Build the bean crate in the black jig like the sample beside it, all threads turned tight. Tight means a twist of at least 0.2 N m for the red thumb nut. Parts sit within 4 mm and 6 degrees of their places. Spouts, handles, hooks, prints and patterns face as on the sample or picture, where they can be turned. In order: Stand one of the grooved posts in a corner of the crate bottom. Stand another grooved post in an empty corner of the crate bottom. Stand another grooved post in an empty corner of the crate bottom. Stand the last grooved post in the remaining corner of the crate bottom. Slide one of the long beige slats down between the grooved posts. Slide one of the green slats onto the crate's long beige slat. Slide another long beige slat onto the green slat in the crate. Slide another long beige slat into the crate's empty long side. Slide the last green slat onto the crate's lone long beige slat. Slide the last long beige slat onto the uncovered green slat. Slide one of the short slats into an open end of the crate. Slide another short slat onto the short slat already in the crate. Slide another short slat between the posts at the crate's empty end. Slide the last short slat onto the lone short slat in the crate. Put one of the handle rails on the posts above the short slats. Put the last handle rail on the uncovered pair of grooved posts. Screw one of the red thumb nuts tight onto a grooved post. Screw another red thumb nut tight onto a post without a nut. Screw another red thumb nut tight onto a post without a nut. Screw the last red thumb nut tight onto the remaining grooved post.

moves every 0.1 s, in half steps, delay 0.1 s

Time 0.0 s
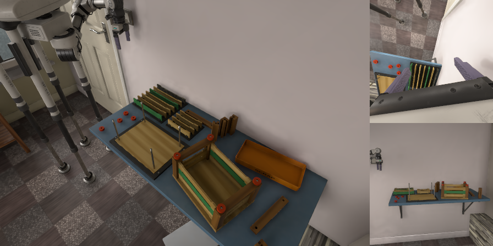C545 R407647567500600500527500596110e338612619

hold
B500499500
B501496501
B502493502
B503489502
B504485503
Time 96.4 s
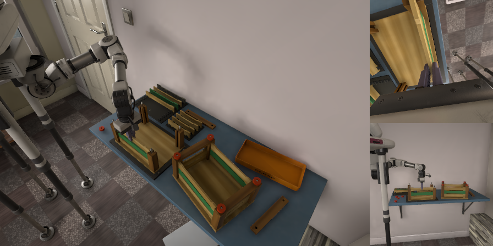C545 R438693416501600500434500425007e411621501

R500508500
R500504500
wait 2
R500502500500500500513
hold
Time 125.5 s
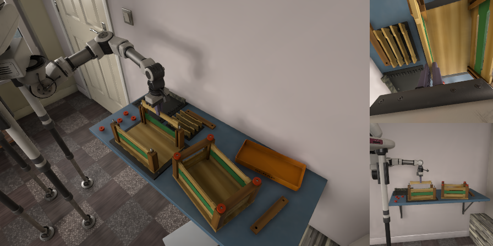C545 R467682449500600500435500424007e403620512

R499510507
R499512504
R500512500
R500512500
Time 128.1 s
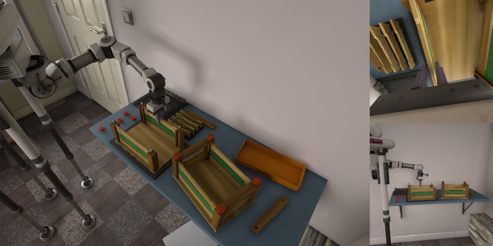C545 R468694450500600500434500425020e404626513

R500466500
R503454503
R512456507
R530480520
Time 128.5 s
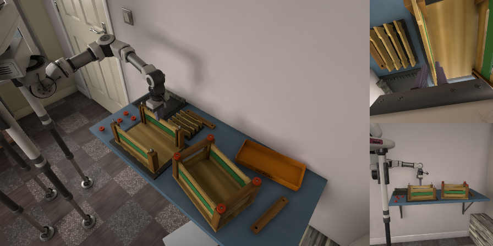C545 R468687450501600500434500425020e403622512

R553508533
R569534541
R577548545
R576550547
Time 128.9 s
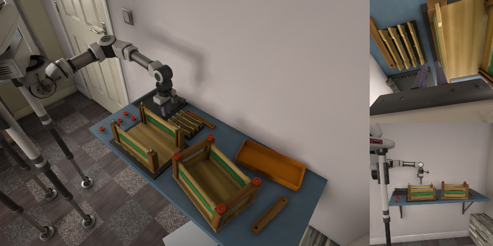C545 R479690457500600500434500425020e407627509

R570548544
R555538534
R536526522
R518512510
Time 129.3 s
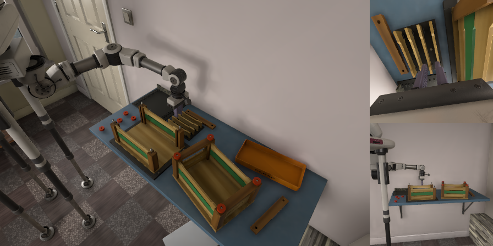C545 R492699466500600500434499425020e412633504

hold
hold
R500500500
R500502500
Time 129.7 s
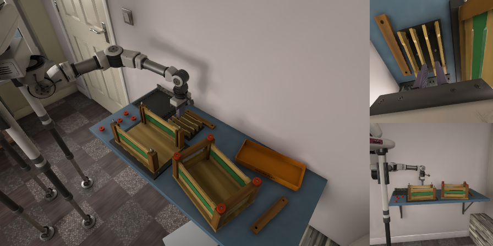C545 R494700466500600500434500425020e412633503

R500516500
R500534497
R500556497
R498568499
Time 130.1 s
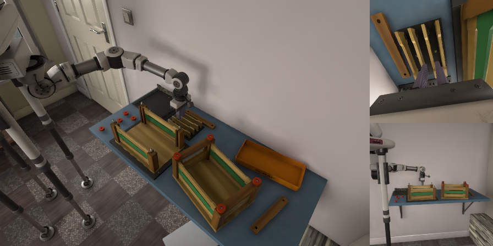C545 R494706466500600500434500425020e412637503

R500558500
R500538500
R500518500
hold
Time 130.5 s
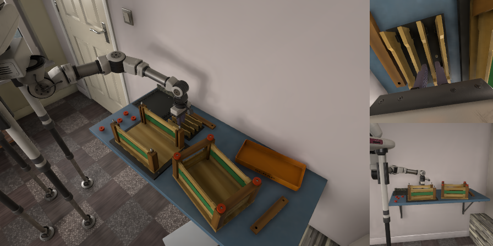C545 R494715466500600500434500425020e413641503

hold
R500500500500498500480
hold
hold
hold
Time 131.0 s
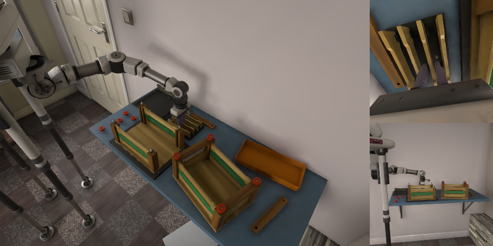C545 R494715466500600500435500424013e413641503

hold
hold
hold
hold
R500484500
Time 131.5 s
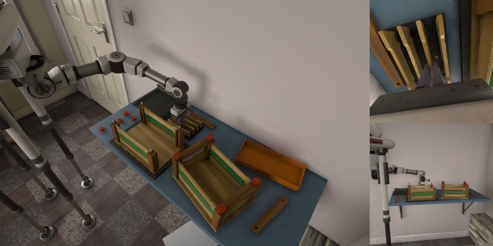C545 R494715466500600500435500424007e413641503

R500464500
R497434500
R491412498
R480398496
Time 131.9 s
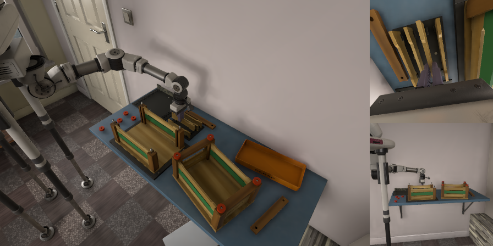C545 R493703466501600500435500424007e412635504

R465396495
R447404495500502500500
R432418491500508500500
R427438492500530503500
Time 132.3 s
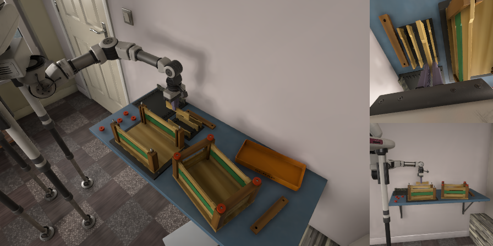C545 R483683465501600500433501426007e405623510

R430456491500554503500
R432470491500570503500
R432478491499574502500
R431484490500574500500
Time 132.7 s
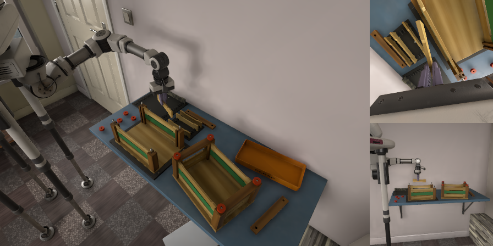C545 R468676463501600500407501463007e397619518

R430488491500574500500
R430490491500574500500
R431490493500572503500
R431492490500572503500
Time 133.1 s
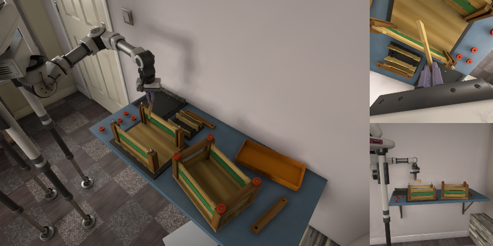C545 R453673461501600500401501515007e389619524

R431492490499572502500
R425494490500570500500
R422498491500562500500e470516524
R428508490502538501500e474518522
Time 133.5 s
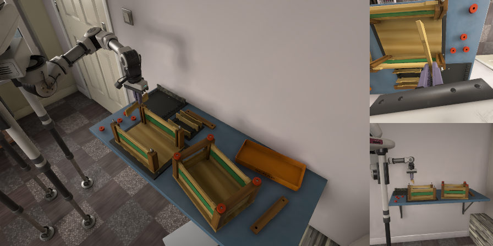C545 R438672459501600500421501561007e383622530

R439518492500514503500
R463530495
R486536499499500502500
R499532502
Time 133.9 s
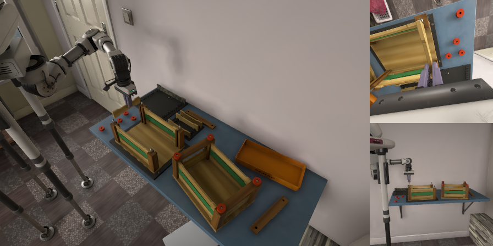C545 R429677458500600500425500566007e380625532

R500522500
hold
hold
R502500501
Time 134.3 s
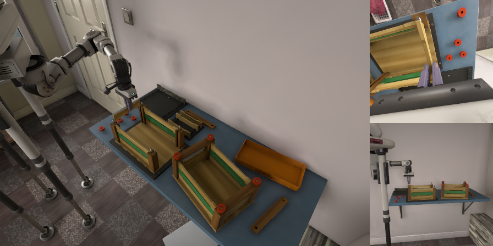C545 R429680458500600500425500566007e380627533

hold
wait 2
R501502498
R503506500
R506510499
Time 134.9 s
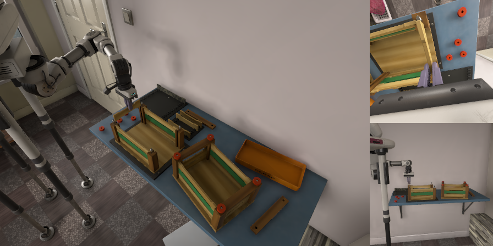C545 R430681458500600500425500566007e380627532

R504512501
R500512500
R498512499
R500510500
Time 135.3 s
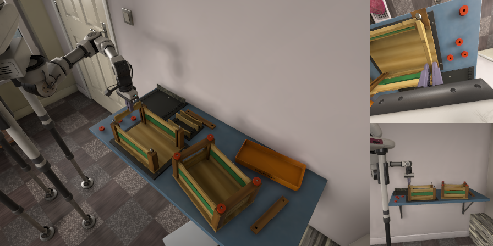C545 R430683458500600500425500566007e380628532

hold
R500502500
hold
hold
R500516500
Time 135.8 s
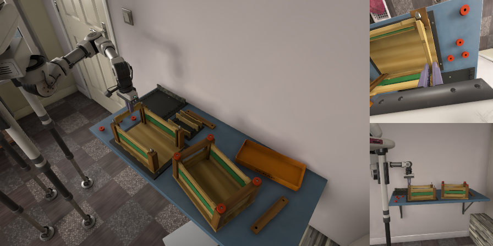C545 R430684458500600500425500566007e380629533

R500534500
R500554500
R500568500
R500576500
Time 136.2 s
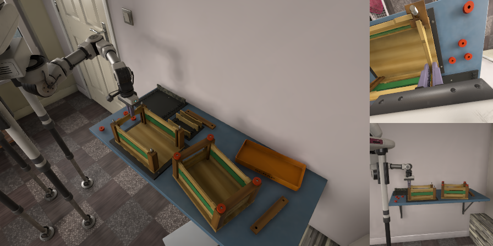C545 R430695458500600500425500566007e381634533

R500576500
R500572500
R499564502
R499546502
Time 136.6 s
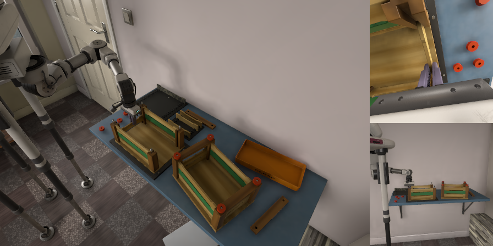C545 R430710458500600500425500566007e382641533

R500526500
R500510500
hold
hold
R500500500
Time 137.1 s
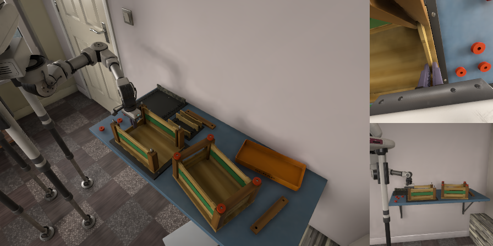C545 R430713458500600500425500566007e382642533

hold
hold
hold
R500500500500500500513
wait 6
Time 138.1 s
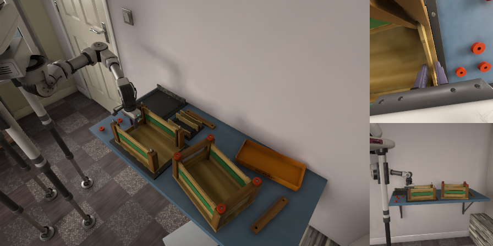C545 R430713458500600500425500566020e382642533

hold
R500486500
R500466500
R501436498500498500500
R503414500500494500500
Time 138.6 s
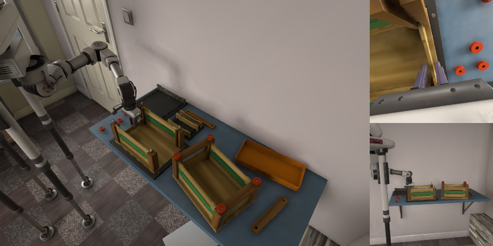C545 R430708458500600500425500566020e381639533

R506400502500480500500
R510394503500466500500
R519394505500456500500
R531402507500452500500
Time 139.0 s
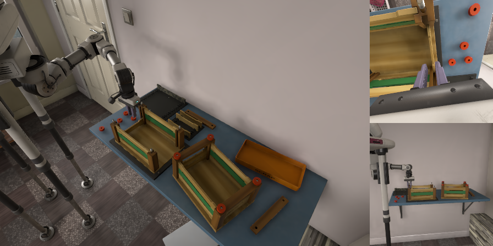C545 R432687458500600500414500552020e381627532

R547426512500454500500
R563456518500456500500
R580496522500456500500
R591526525500452500500
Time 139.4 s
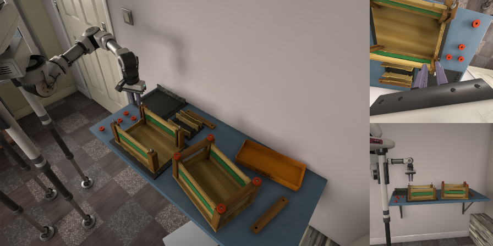C545 R442673461500600500402500521020e384620528

R595540526500450500500
R597544527500448500500
R597544527500448500500
R598544529501448498500
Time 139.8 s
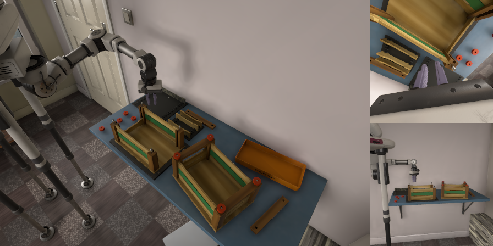C545 R462681467499600499401499484020e394624522

R598544526501448498500
R598546526501450498500
R597546527501450498500
R597544527501450498500
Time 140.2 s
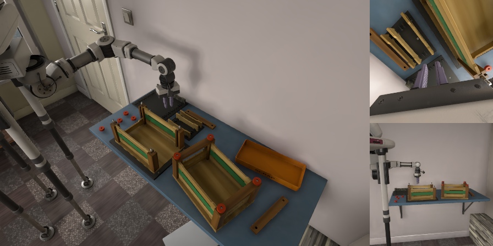C545 R482690472499600500414499449020e405629512

R595544526501456498500
R589540524501464498500
R567532519501478498500
R545522514501490498500
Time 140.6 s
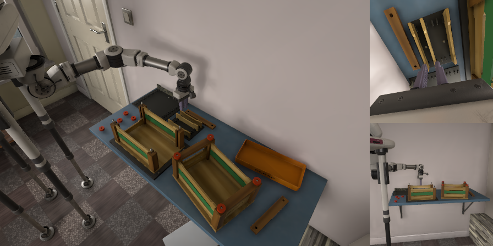C545 R501698478499600500433499426020e415636498

R522512508
hold
R502502501
hold
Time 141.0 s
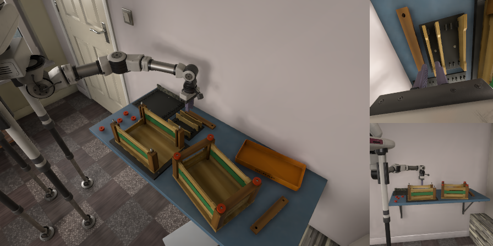C545 R505700479499600500434499425020e417637494

hold
R498516499
R497534500
R497556500
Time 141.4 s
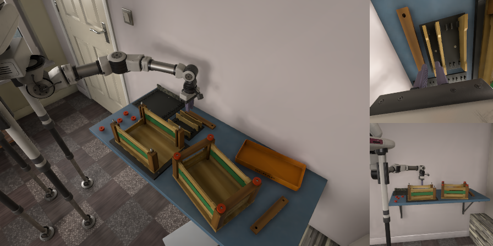C545 R505702479499600500434500425020e417639495

R500564500500502497500
R500556500
R500538500
R498518499
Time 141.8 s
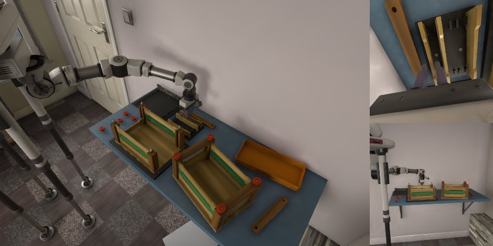C545 R505714479500600500434500425020e417644495

hold
hold
R500500500500500500480
hold
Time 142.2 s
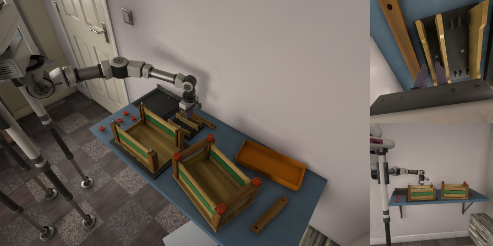C545 R505716479501600500434500425020e417645495

hold
hold
hold
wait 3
R502484501
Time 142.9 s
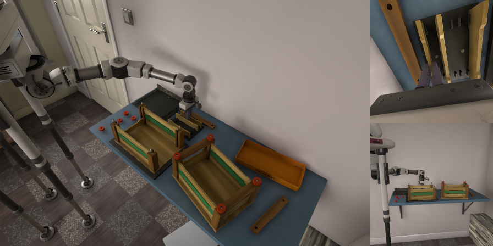C545 R505716479501600500434500425007e417645495

R500466500
R500436500500498500500
R496414499500494500500
R490398497500478500500
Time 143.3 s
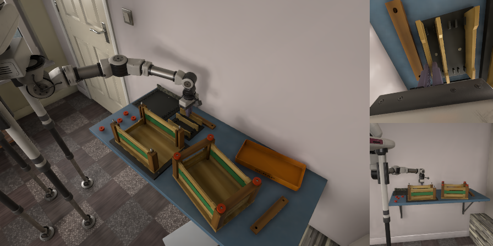C545 R505706479501600500435500424007e416639496

R479396494499464502500
R465400489499454502500
R449410484500448500500
R427432476500446500500
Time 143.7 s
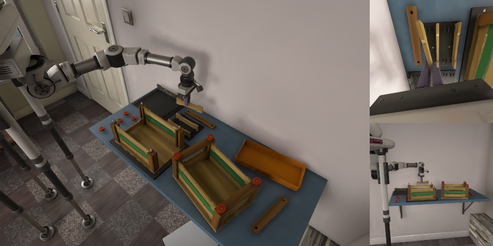C545 R499685477501600500457500410007e411626503

R410456471499446502500
R400476467499446502500
R396486466499446502500e446474554
R394488465499446502500
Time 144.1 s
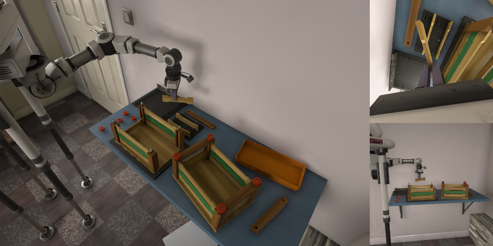C545 R480676471501600501495501400007e399618515

R394488465499446502500
R394488465497446503500
R394488465497446503500e452484533
R396488466499444502500e458500533
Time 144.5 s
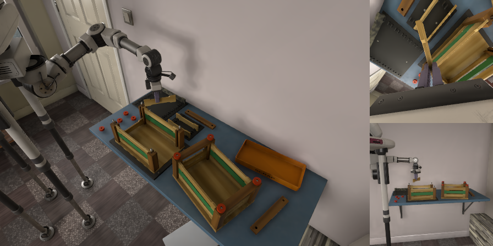C545 R458674464501600501534500406007e388612522

R396488466499446502500e459496528
R394490465499448502500e466506526
R397494465499452502500e469504522
R413508470499468502500
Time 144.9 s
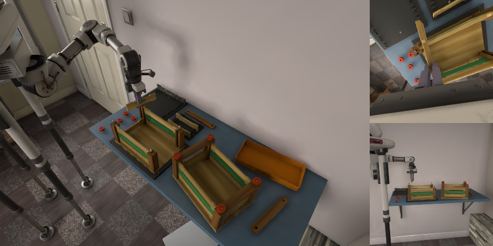C545 R437671456501600501567500426007e381612528

R432522478499484502500
R462536487499494502500
R487542494
R498534499
